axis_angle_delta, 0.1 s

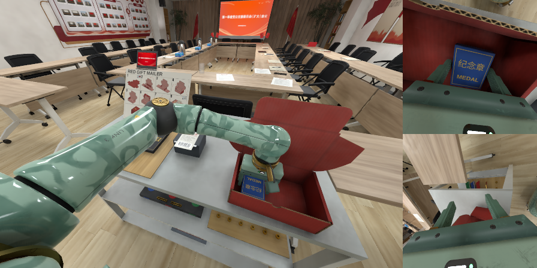R 554 -348 193, 46 10 -88, -87 -16 -47, 69. L 528 -10 18, 0 -1 -100, -10 100 -1, 82. Base. Head 26 38. Camera 214 38 451, 70 35 -62, 44 -90 0

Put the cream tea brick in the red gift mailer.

right position: 0.0 0.0 0.0
left position: 0.0 0.1 1.6
base: 0.0 0.0 0.0
head: -0.1 0.0
